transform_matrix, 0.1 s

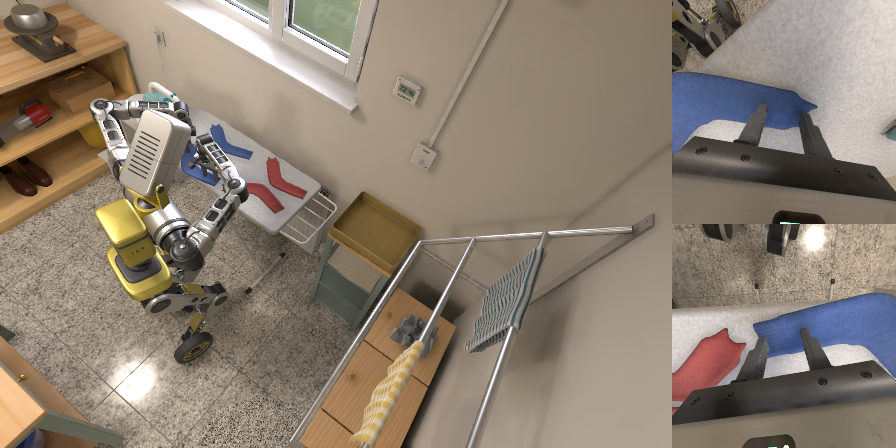R 349 193 903, 0 0 -100, -43 90 0, 45. L 360 413 904, 1 0 -100, 52 85 0, 45. Base. Camera -120 -891 2195, 49 35 -80, 75 -64 18
right matrix: -0.905 -0.426 -0.002 0.349 -0.426 0.905 -0.002 0.193 0.003 0.000 -1.000 0.903; gripper: 0.045
left matrix: -0.854 0.520 0.006 0.360 0.520 0.854 -0.001 0.413 -0.006 0.002 -1.000 0.904; gripper: 0.045
base: 0.000 0.000 0.000

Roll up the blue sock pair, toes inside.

right matrix: -0.905 -0.426 -0.003 0.349 -0.426 0.905 -0.002 0.193 0.003 -0.001 -1.000 0.897
left matrix: -0.854 0.520 0.006 0.360 0.520 0.854 -0.001 0.413 -0.006 0.002 -1.000 0.898
